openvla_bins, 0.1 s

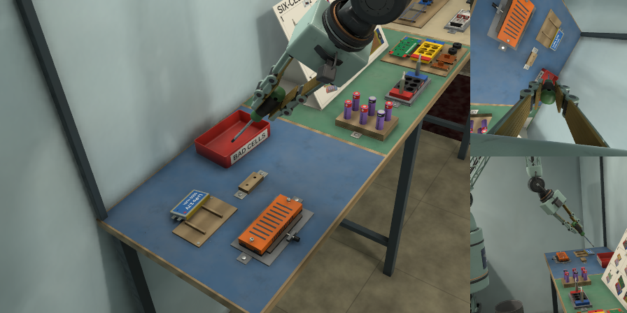R 70 -107 1000, -46 43 78, -83 -51 -21, 30. Base. Camera 771, -8 -77 -63

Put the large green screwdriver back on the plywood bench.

135 123 138 123 129 142 0 128 128 128
